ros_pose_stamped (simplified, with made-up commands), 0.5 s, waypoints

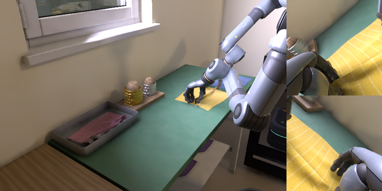R 476 -210 805, -2 0 -100, 100 9 -2, 47, tips 16 17 123, 27 80 124, 6 80 124, -15 76 121. L 475 -17 797, -1 0 -100, -100 0 1, 12, tips 19 -35 124, 25 -64 124, 6 -64 124, -15 -70 121. Base. Camera -11 978 1344, 58 -69 -43, -77 -63 -3
right_pose: {position: {x: 0.4761, y: -0.2097, z: 0.8050}, orientation: {x: -0.676, y: -0.737, z: 0.008, w: 0.007}}
right_gripper: {position: 0.0467}
right_thumb: {thumb_x: 0.0162, thumb_y: 0.0166, thumb_z: 0.1230}
right_index: {index_x: 0.0265, index_y: 0.0795, index_z: 0.1242}
right_middle: {middle_x: 0.0056, middle_y: 0.0799, middle_z: 0.1240}
right_ring: {ring_x: -0.0152, ring_y: 0.0764, ring_z: 0.1207}
left_pose: {position: {x: 0.4753, y: -0.0175, z: 0.7966}, orientation: {x: 0.708, y: -0.707, z: -0.001, w: 0.003}}
left_gripper: {position: 0.0121}
left_thumb: {thumb_x: 0.0186, thumb_y: -0.0353, thumb_z: 0.1239}
left_index: {index_x: 0.0250, index_y: -0.0637, index_z: 0.1245}
left_middle: {middle_x: 0.0056, middle_y: -0.0641, middle_z: 0.1241}
left_ring: {ring_x: -0.0147, ring_y: -0.0702, ring_z: 0.1211}
base: {forward: 0.0000, left: 0.0000, turn_left: 0.000}

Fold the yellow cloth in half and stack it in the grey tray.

right_pose: {position: {x: 0.4765, y: -0.2097, z: 0.8100}, orientation: {x: -0.676, y: -0.737, z: 0.008, w: 0.007}}
right_gripper: {position: 0.0442}
right_thumb: {thumb_x: 0.0166, thumb_y: 0.0145, thumb_z: 0.1232}
right_index: {index_x: 0.0258, index_y: 0.0736, index_z: 0.1246}
right_middle: {middle_x: 0.0056, middle_y: 0.0738, middle_z: 0.1244}
right_ring: {ring_x: -0.0149, ring_y: 0.0767, ring_z: 0.1205}
left_pose: {position: {x: 0.4756, y: -0.0163, z: 0.7931}, orientation: {x: 0.708, y: -0.706, z: -0.002, w: 0.002}}
left_gripper: {position: 0.0117}
left_thumb: {thumb_x: 0.0184, thumb_y: -0.0358, thumb_z: 0.1243}
left_index: {index_x: 0.0246, index_y: -0.0645, index_z: 0.1245}
left_middle: {middle_x: 0.0056, middle_y: -0.0642, middle_z: 0.1242}
left_ring: {ring_x: -0.0149, ring_y: -0.0700, ring_z: 0.1205}
base: {forward: -0.0001, left: 0.0000, turn_left: -0.001}
